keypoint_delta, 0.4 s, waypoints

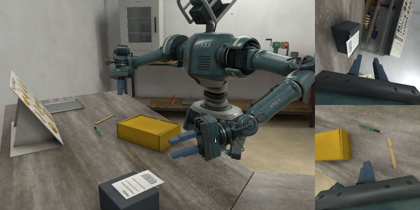R -188 315 1234, -5 91 -40, -87 16 47, 0. L 41 310 617, -95 17 -28, -16 -99 -5, 32. Base. Camera 466, 0 30 96, 100 1 0

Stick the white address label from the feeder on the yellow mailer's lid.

R500500500 L498558505500498498500498498 B500500500
